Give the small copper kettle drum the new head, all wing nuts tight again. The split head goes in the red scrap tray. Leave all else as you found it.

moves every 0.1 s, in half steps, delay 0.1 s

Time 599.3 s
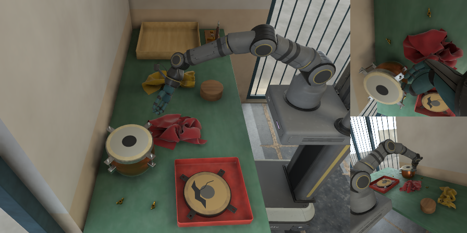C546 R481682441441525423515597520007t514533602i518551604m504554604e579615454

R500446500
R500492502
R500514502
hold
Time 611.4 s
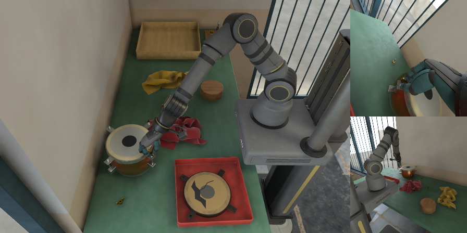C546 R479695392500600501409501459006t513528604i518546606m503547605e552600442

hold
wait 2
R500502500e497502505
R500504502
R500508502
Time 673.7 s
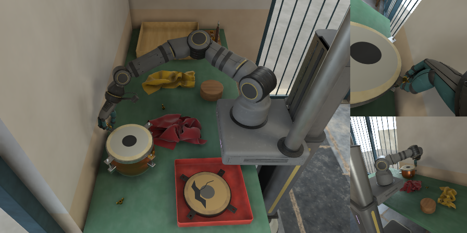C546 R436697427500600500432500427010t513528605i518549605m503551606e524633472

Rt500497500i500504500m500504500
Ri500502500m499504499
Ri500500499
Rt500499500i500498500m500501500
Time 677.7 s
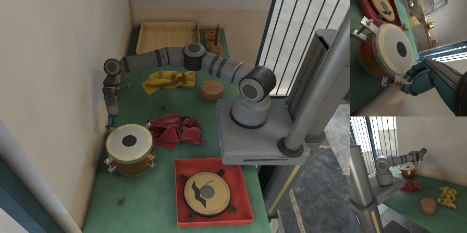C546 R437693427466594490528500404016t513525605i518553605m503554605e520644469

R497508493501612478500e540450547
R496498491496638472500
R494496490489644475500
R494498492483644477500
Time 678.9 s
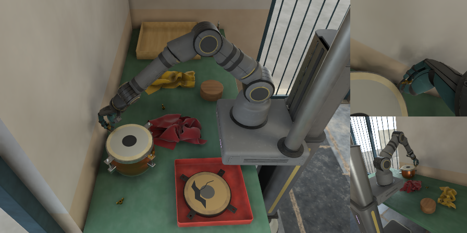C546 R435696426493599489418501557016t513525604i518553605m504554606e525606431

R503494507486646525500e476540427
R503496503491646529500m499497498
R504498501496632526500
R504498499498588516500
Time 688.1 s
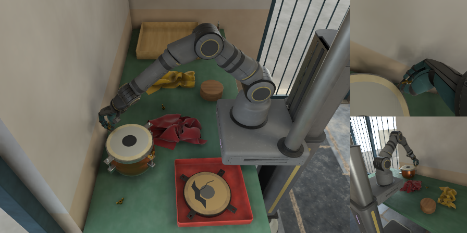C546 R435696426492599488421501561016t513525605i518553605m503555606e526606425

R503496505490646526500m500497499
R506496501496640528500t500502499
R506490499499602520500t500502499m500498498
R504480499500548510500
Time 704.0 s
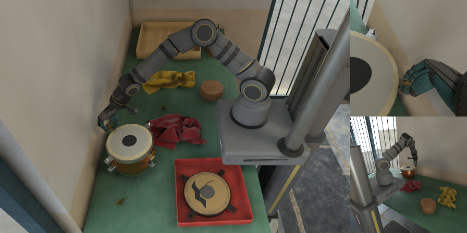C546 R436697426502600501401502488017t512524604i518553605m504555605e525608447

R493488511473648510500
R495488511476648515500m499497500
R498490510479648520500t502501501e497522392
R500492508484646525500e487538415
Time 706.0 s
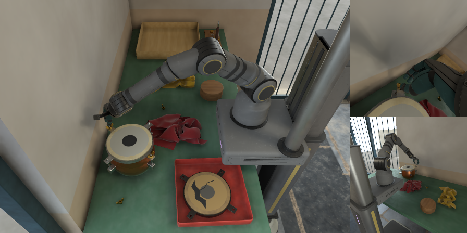C546 R436691427483598490445499584013t513527604i518552605m503552605e528605419

R528500496521356482500
R523502497524358487500
R517502496525360491500
R513500497525360498500
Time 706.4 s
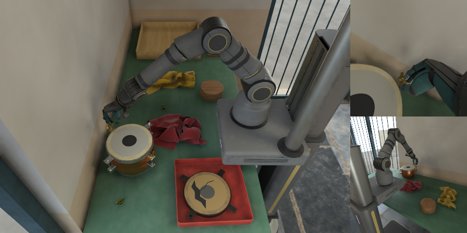C546 R441692427499600496402500522014t513526604i518553605m503552605e531600431

R509498498526358504500e501568695
R502494500522356513500e501610695
R494490507518356519500
R487490511513356524500
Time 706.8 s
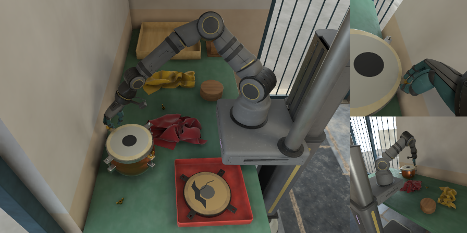C546 R442692426491599512427501431014t513526604i518553605m503552605e531615468

R483494512511356525500
R478500513504356528500
R479506511500362527500
R486522509497400520500
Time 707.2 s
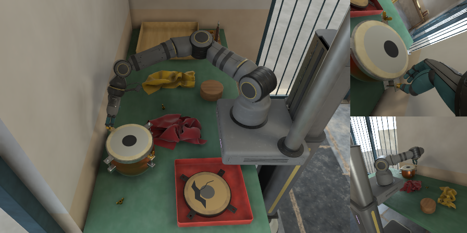C546 R438691428469595498506500400014t513526604i518553605m503552605e524640473

R493536503498452510500
R497530497501526494500
R497514493502586482500e532466538
R496500491500624475500
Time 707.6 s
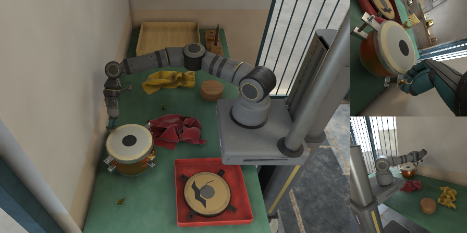C546 R437696428469595498507500400014t513526604i518553605m503553605e522643472

R496498491494636474500
R494498492487638476500
R493500494483638477500
R494500499479638483500t502501500
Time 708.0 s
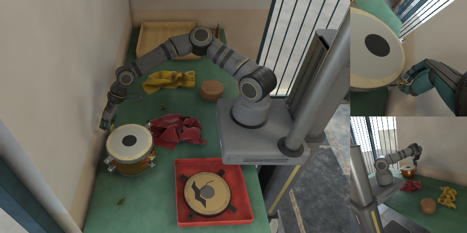C546 R436696426489599511432500427016t511525604i518553605m503554605e526623469

R493498503477638486500m500498500
R493494504477626494500t504502500
R492490506480610499500
R494490507483594502500
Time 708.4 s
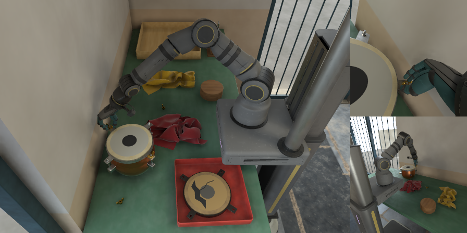C546 R436696426501600500400501495016t512525605i518553605m503554606e526606444

R494492507485584503500m500497499e503486408
R497492505491558504500t503503500
R497494503495532503500
R499496504500510502500t506506499m500496498
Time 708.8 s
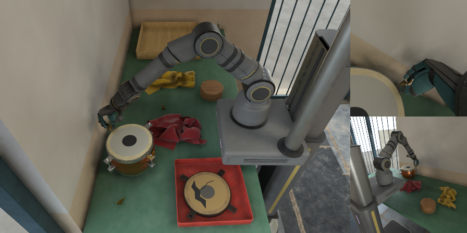C546 R435696426498600493405500532019t510522605i518553605m504555606e526605433

R500496502t507507499
Rt508508499m500495498
Rm499495498
Rt509509498
R500496502500498500500m499494497
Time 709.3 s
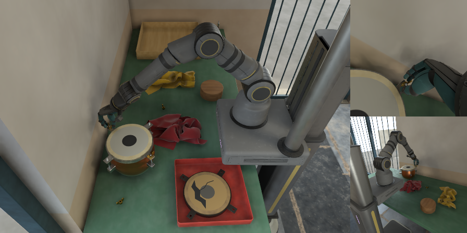C546 R435696427497600493406500534019t509523605i518553605m504554606e526605432

R501498502507470497500t510510498
R503498503513436497500t511510497
R503496503517418498500t511511497m499494497
R502494500515422499500
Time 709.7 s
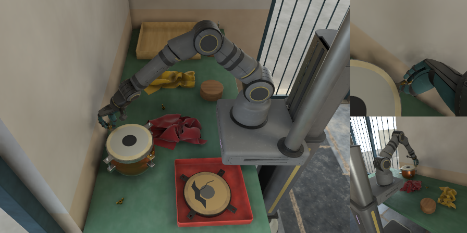C546 R436696427500600497401500511016t514525605i518553605m503554605e526605436

R500484500510444500500m500494497
R500474498506466501500t503508498
R500464498503478503500t501507498
R502460499501482502500t500506498m500498499
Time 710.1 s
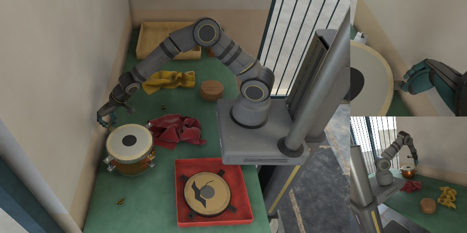C546 R436692427499600504403500477007t519531603i518553605m503549603e527607451

R516466502502486500500t496499500m500502501
R534472504t494494502m500504502
R561470502t495493502m500504502
R580464502
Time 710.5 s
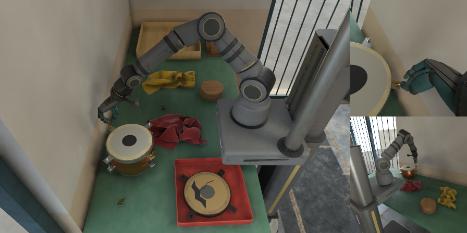C546 R439687427498600505404500471010t515530604i518553605m503551604e530605454

R585462504
R581464505t499499500
R565472503
R549480503
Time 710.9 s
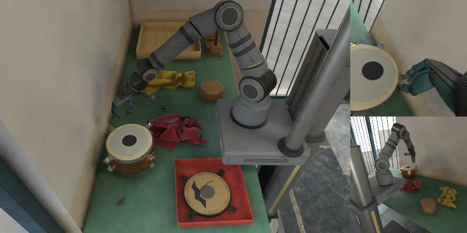C546 R454681428498600505404499471014t513526604i518553605m503552605e543595453

R526490502
hold
R502498500
hold
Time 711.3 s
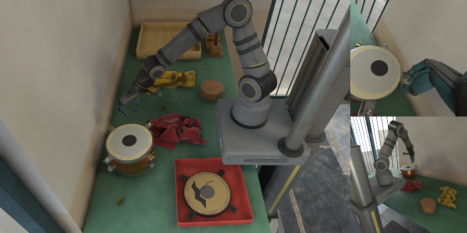C546 R458679428498600505404500471014t513526604i518553605m503552605e549592452

hold
hold
B500507500
B500519500
B500535500
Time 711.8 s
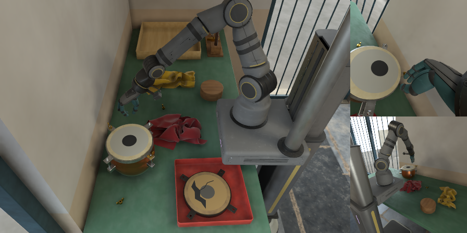C546 R458679428498600505404500471014t513526604i518553605m503552605e549592452

B500547500
B500557500
B500563500
B500565500
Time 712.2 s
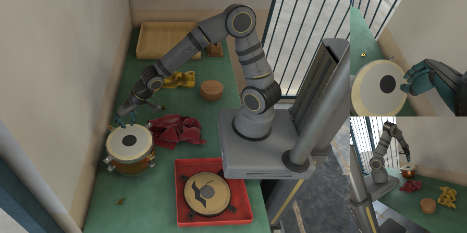C546 R458679410498600505404500471014t513526604i518553605m503552605e548592434

B500562500
B500555500
B500544500
B500531500
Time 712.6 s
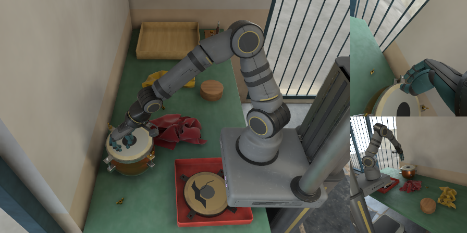C546 R458679384498600505404500471014t513526604i518553605m503552605e548592409

B500515500
hold
hold
hold
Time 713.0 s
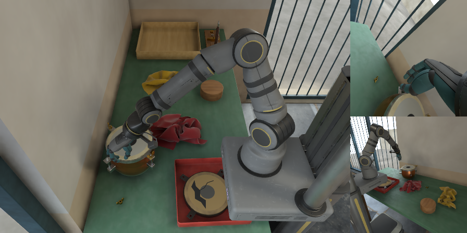C546 R457679377498600505404500471014t513526604i518553605m503552605e548592402

hold
hold
hold
R497516497500518500500t500497500i500502500m500503500
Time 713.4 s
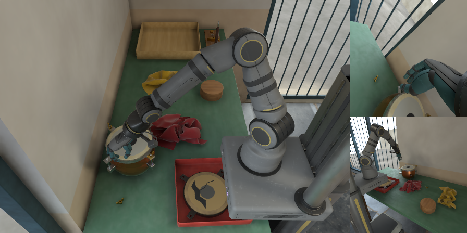C546 R457679377498600505404500471014t513526604i518553605m503552605e548592401

R494532492499538498500t500496500i500504500m500504500
R491544486498556500500e471494407
R489546485498564500500e469502406
R489550485500570502500e463514413
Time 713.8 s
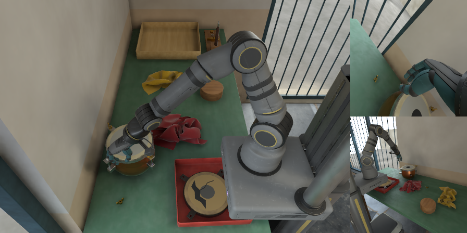C546 R457685375501600504400501494021t513523604i518556605m503556605e543591389

R484568482500584502500e445532411
R477590476500600502500e425558408
R474610469499600504500e410582411
R473620465499588504500
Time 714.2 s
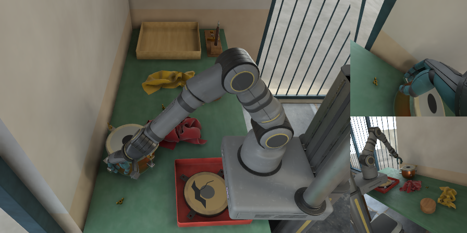C546 R454695372502600502407501537022t513523604i518557605m503556605e535596377

R479616468499564504500
R482604473499544504500
R486582480499526504500
R489560485499516504500
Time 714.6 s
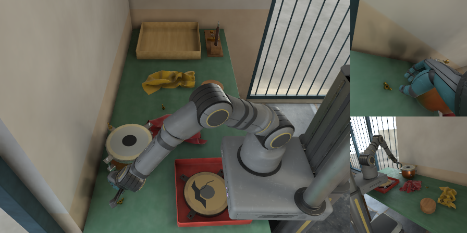C546 R450717366501600501434500575022t513522604i518557605m503556605e520616364

R494534492500510502500
hold
R498502500
hold
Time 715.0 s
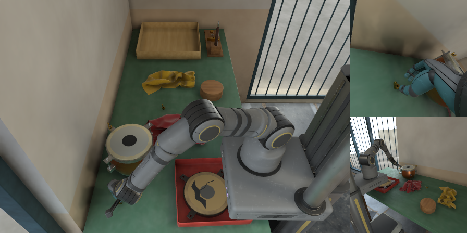C546 R448723364500600500438500579022t513522604i518557605m503556605e518620363

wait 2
R501518502498492500500
R503534503498484500500
R503544503498484500500
R502538500500490502500
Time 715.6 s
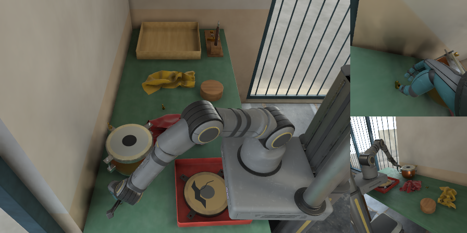C546 R449727364501600500434501575022t513522604i518557605m503556605e517622362

R500530500500496502500
R500522500
R500514502
hold
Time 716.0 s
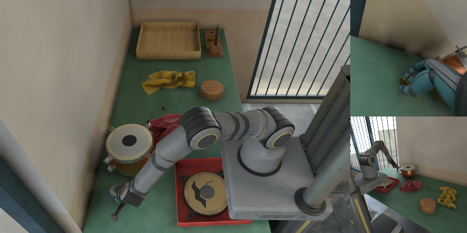C546 R449733364500600500432500573022t513522604i518557605m503556605e516625361

hold
hold
Rt500505500i500496500m500496500
hold
Ri500496500m500496500
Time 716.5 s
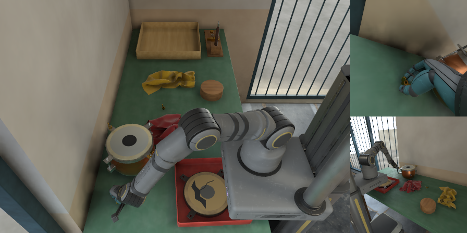C546 R449733364500600500432500573017t513525604i518555605m503554605e516625361

Rt500504500i500495500m500496500
Rt500504500m500496500
Rt500504500i500495500m500496500
Rt500504500i500495500m500496500
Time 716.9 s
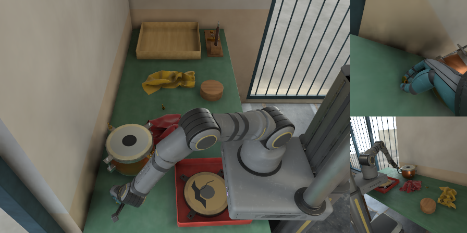C546 R449733364500600500432500573010t513528605i518550605m503550605e516625361

Rt500501500i500498500m501500500
Rt500505499i500498499m500499500
Rt501509497i500496498m500498499
Rt501512496i499494497m500497498
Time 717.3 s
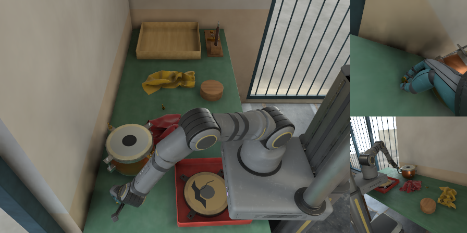C546 R449733364500600500432500573008t513529605i518549605m503549605e516625361

hold
R500496502t500509497m501496498
R500488502t500508498i500495499
R498470501500494500500t500507498m500496499
